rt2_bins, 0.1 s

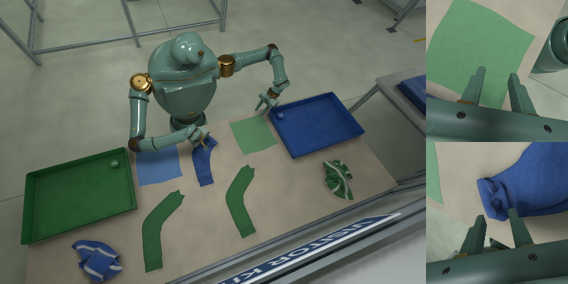R 402 15 80, -19 39 -90, 39 -81 -44, 35. L 363 375 155, 11 -42 -90, -97 -25 0, 36. Base. Camera 910 -160 1094, -42 19 -89, 34 94 4

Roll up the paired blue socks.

0 128 128 129 128 128 128 175 128 128 128 128 128 128 172 128 128 128
